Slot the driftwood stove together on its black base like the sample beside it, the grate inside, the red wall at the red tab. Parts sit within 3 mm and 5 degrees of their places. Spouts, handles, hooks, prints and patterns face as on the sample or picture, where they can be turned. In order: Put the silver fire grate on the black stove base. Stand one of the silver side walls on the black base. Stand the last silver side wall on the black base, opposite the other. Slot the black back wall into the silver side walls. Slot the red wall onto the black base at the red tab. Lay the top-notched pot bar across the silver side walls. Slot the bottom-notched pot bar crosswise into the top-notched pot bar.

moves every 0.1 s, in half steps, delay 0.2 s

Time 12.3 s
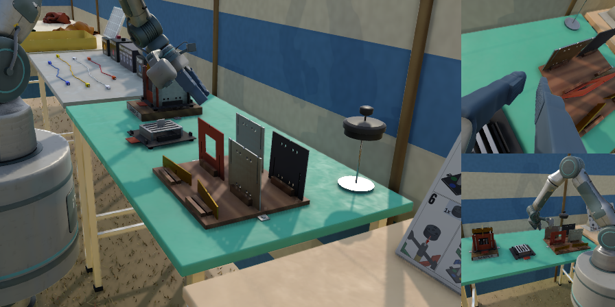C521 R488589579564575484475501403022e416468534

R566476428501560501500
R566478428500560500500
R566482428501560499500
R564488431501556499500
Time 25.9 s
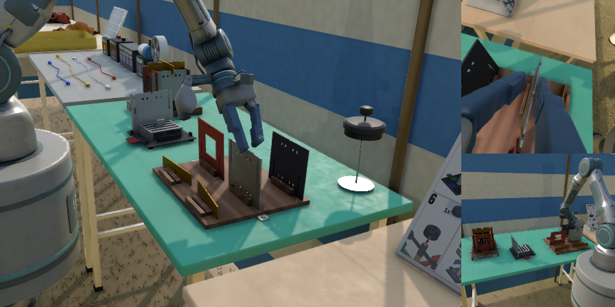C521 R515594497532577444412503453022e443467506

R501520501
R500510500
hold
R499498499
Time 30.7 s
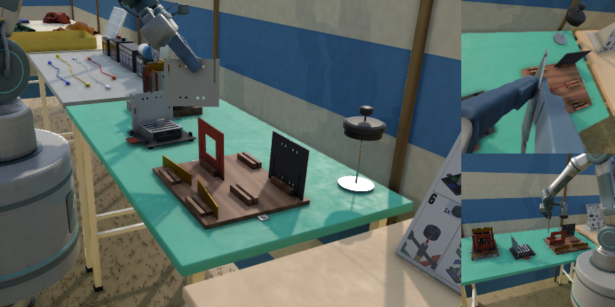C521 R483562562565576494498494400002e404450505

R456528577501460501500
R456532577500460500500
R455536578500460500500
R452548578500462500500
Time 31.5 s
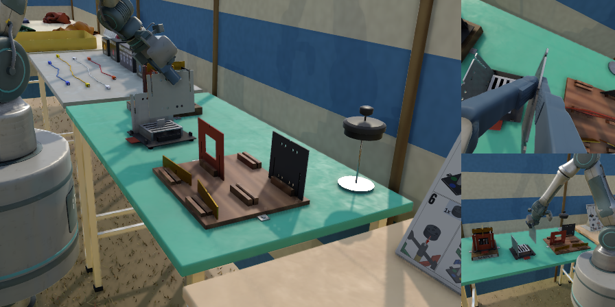C521 R465578595558576529551494414002e404456519

R492552512
R499526499
hold
hold
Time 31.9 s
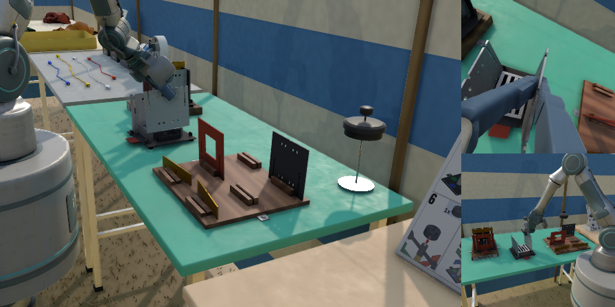C521 R460592603556577532556494417002e406463532

hold
hold
hold
hold
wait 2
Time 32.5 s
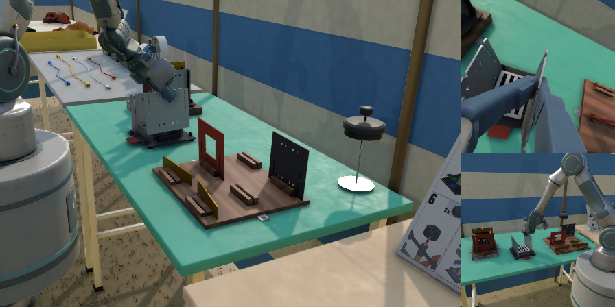C521 R460594602556577532556494417002e406464533

R500500494
R500506494501500501500
R500512494
R498514496
R498516496
R498518496
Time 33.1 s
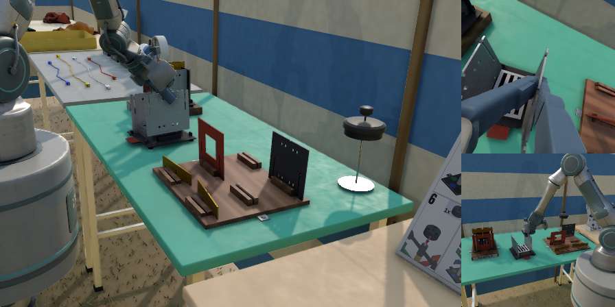C521 R461595602555577533556495417002e407465533

R498518496
R500512497
R500504497
hold
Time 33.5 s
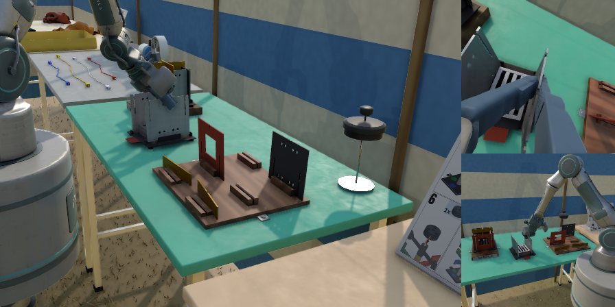C521 R461600602555577533556495417002e408467536

R498498496500500500500
hold
hold
hold
R499498499500500500516
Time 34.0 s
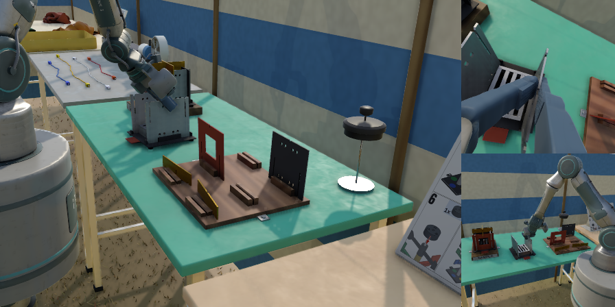C521 R461601602555577532556495417002e409468537

hold
hold
hold
hold
hold
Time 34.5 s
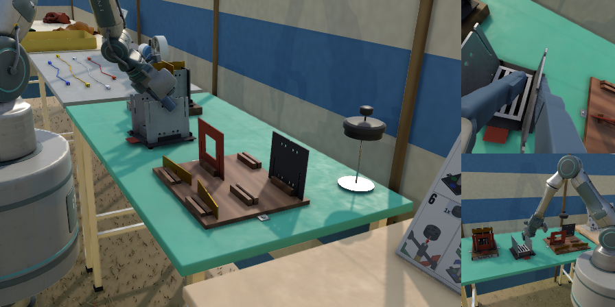C521 R461601602555577532556495417022e408468537

R500488497
R500474494
R501454493
R502438491
R516432480500502500500
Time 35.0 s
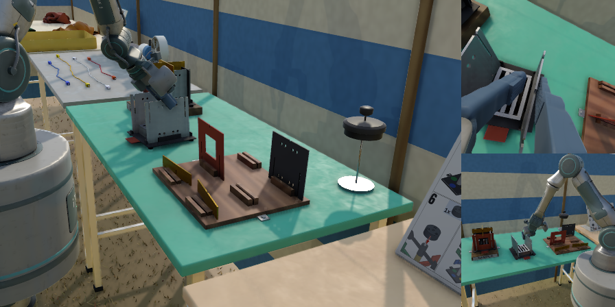C521 R461598602555577532556495417022e408467535

R539434455500510500500
R558446434500520500500
R566464425501530499500
R565478427501538499500
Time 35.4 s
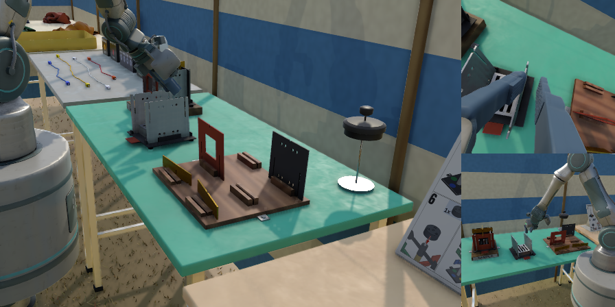C521 R466585596556577530553495415022e407460526

R562486429499540499500
R559488432499540499500
R559490430499540499500
R559490430501542499500
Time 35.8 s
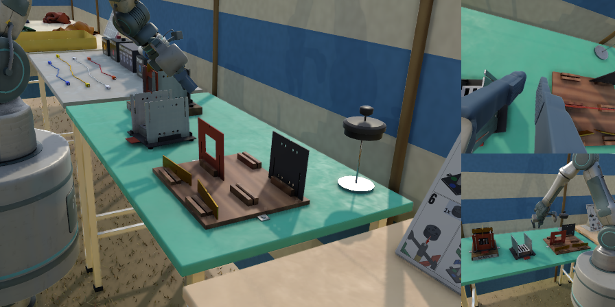C521 R480581582562577516530495405022e410457520

R559490430501542499500
R559492430499540499500
R559492430499540499500
R558492431500540497500
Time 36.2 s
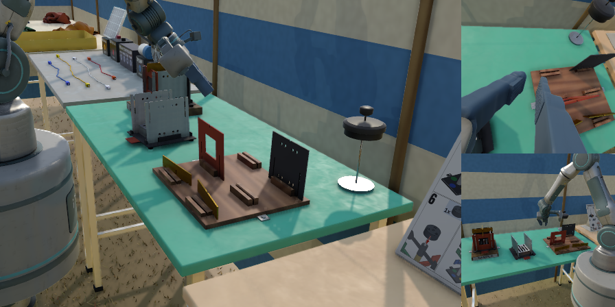C521 R492580569564577498502496400022e414458518

R557494430500540497500
R557496430499540499500
R558494431500540500500
R557494433501540499500
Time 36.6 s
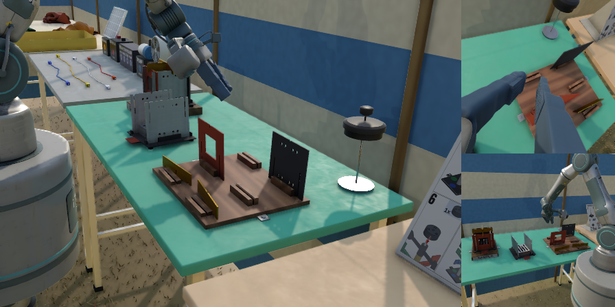C521 R503579557562576482478495403022e421460518

R555494431500540497500
R555498431499540499500
R555498431499540499500
R555500431500540497500
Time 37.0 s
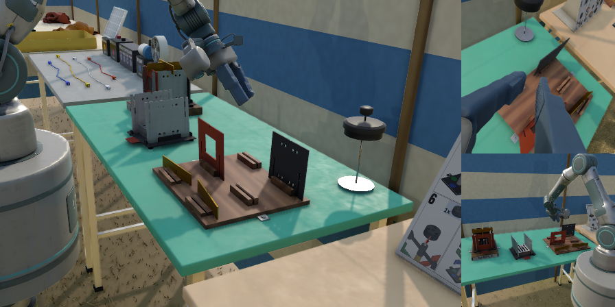C521 R516578542554576464448496415022e429464517

R555500431500540497500
R555502431499540499500
R557504433499538499500
R558510431499534499500
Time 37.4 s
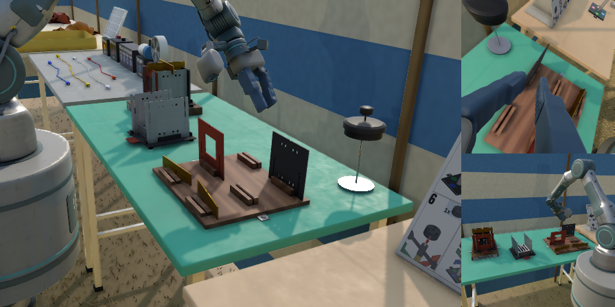C521 R528579528542576450426496433022e439469516

R559518430501528499500
R550526440501518499500
R531532461499508499500
R513528482499502499500
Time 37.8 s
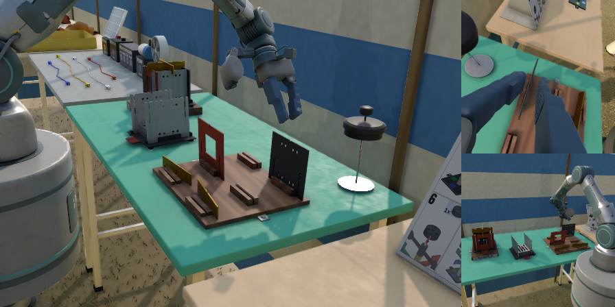C521 R538582517530576442414496449022e451478514

hold
hold
hold
hold
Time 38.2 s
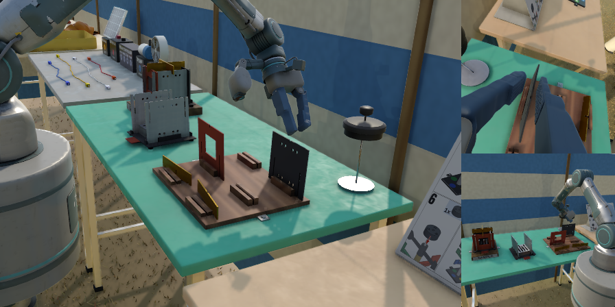C521 R543587511528575441412496453022e456483513

hold
hold
hold
R497498500
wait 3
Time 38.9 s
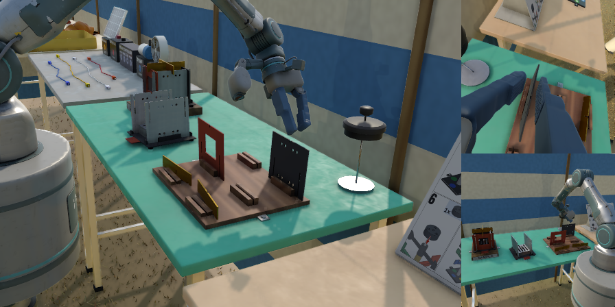C521 R543587512528575441412496453022e456482513

R497508497501500499500
R496520499
R497532500
R500536500
R500538500
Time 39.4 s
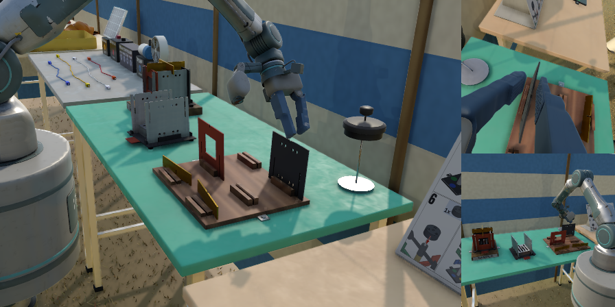C521 R543590512529576441412497453022e456483514

R499538499
R499530499
R499522499
R501510499
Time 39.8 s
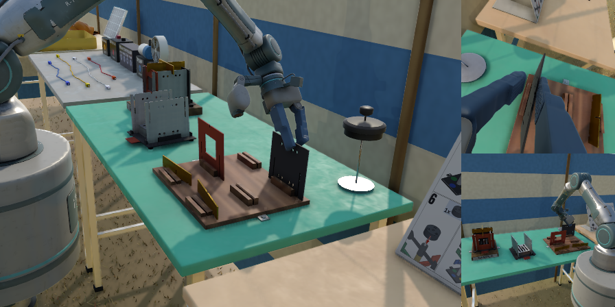C521 R543598512529576441412497453022e459487515

hold
R499498499
hold
hold
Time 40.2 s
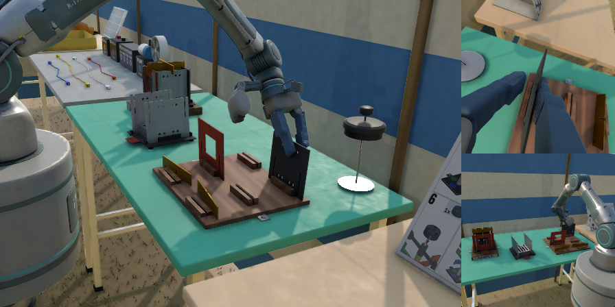C521 R543600512529576441412497453022e460490516

R499496499501500499478
hold
hold
hold
R499498499
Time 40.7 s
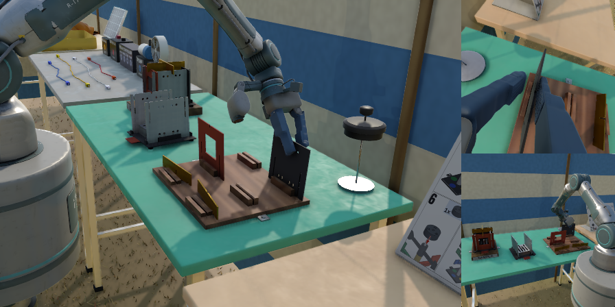C521 R543600512529576441412497453018e460489516

hold
R499482499499500499500
R500456500
R496424504499494499500
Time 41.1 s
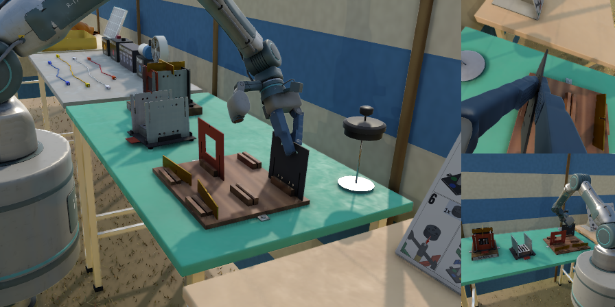C521 R543600512529576442412497453002e460489515

R489400515499486499500
R477396531499472499500
R467404548497458500500
R460422558496446499500
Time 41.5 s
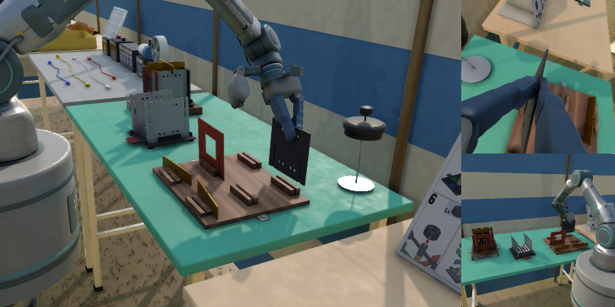C521 R543588513532575442414497449002e455482514

R457440564497442500500
R457454564497442500500
R459462565500444500500
R456468568501442501500
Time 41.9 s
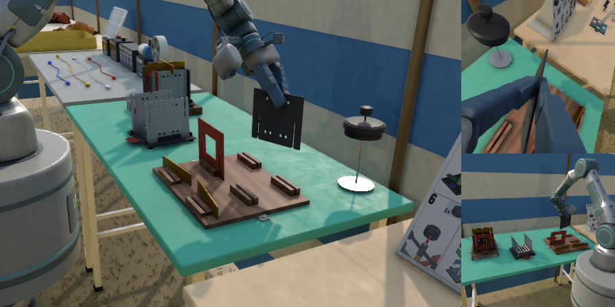C521 R537574523548574453433496426002e439467511

R453470568503442500500
R450474569503442500500
R450478569503442500500
R451480571504442501500
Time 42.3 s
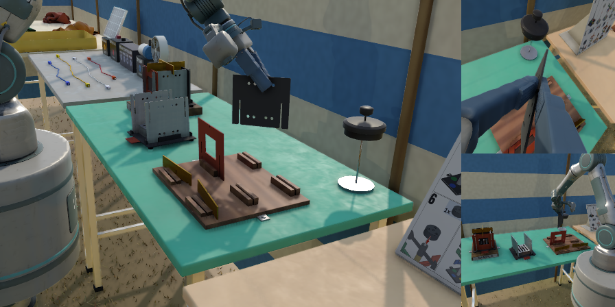C521 R527566538564574479473496404002e427458507

R449482573504442501500
R448482574504442501500
R446484573504442501500
R445486572506444500500
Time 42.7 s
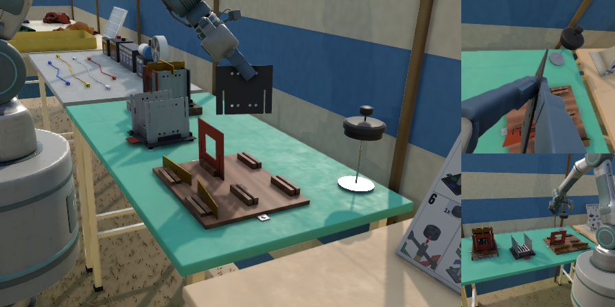C521 R517563553567574508513499401002e418453502

R448490569506446500500
R450492563504450501500
R457492556504454501500
R457490556503454503500
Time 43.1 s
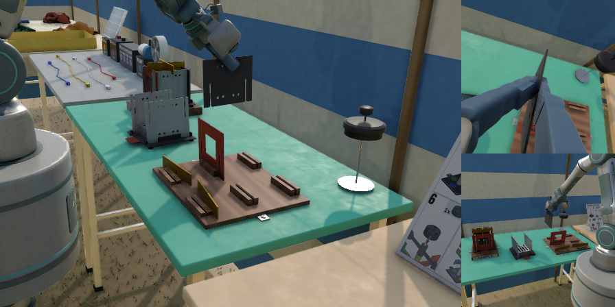C521 R506560568558573535550501414002e413450499

R452490561504450501500
R445492569501446501500
R442492572501444501500
R443492570501442501500
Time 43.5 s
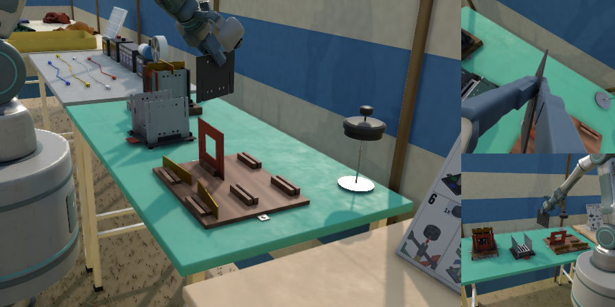C521 R496559580542573554576504435002e413450499

R445490569501442501500
R445492566503442500500
R445494566501442499500
R445496563501442499500
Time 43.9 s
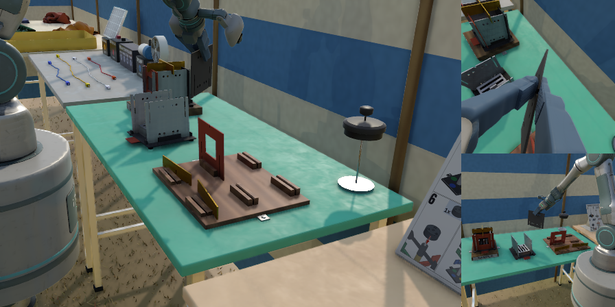C521 R485559595517573566595504470002e417453503

R445496563500442497500
R447498560500442497500
R449502559500444497500
R454506553498448496500
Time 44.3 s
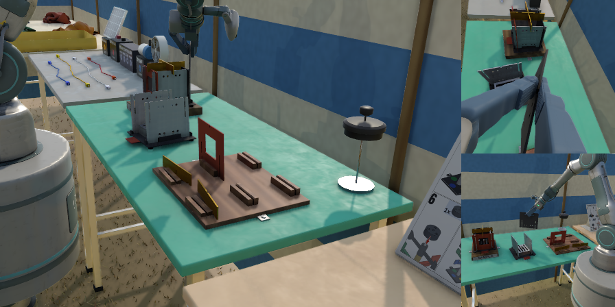C521 R473559608490574567599503511002e422457510

R458510546500454494500
R467516535501464496500
R478522521500476497500
R489520509501488499500
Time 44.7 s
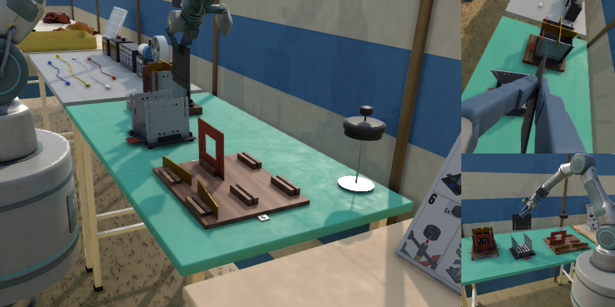C521 R463561619468575558588501547002e427464520

R496508502501496499500
R497500497
hold
hold
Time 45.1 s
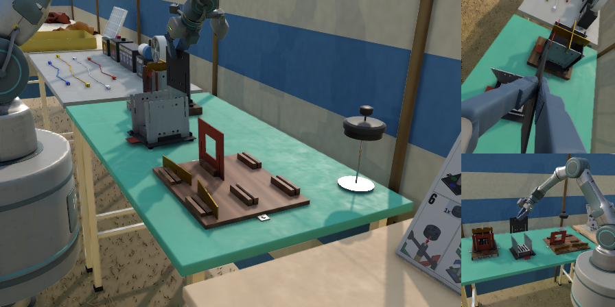C521 R460565623463575554582500557002e430468525

R498500496
R497506494499500501500
R496514496
R497518497
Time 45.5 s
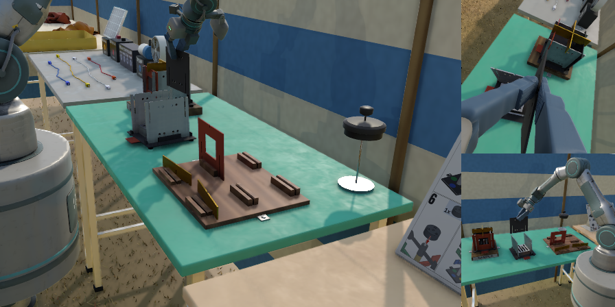C521 R460565623463575554582500557002e430468525

R499532499
R497546500
R496556502
R496554502
